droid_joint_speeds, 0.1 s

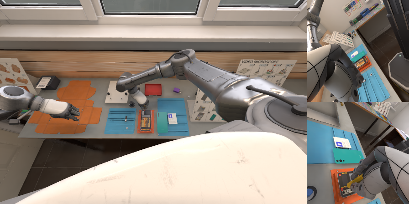R joints 65 20 -91 79 96 -93 -139, 503 -71 114, -1 2 -100, -86 -51 0, 4, tips 17 38 134, 26 58 135, 8 59 135, -11 38 70. L joints 53 79 -88 96 -38 57 67, 451 300 273, -6 -16 -98, 31 94 -17, 0, tips 23 -48 87, 19 -52 135, 6 -47 80, -11 -44 71. Torso joints 911. Base. Head -18 60. Camera 119 -18 829, 47 -16 -87, -31 -95 0

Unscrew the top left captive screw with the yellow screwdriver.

[0.10, -0.02, -0.30, 0.34, -0.50, -0.07, -0.85, 1.00, 0.000, 0.000, 0.000, 0.000, 0.000, 0.000, 0.000, 0.000, 0.000, 0.000, 0.000, 0.000, 0.00, -0.01, 0.00, 0.00, 0.00, 0.00, 0.01, 1.00, 0.000, 0.000, 0.000, 0.000, 0.000, 0.000, 0.000, 0.000, 0.000, 0.000, 0.000, 0.000, 0.000, 0.000, 0.000, 0.00, 0.00, 0.00]
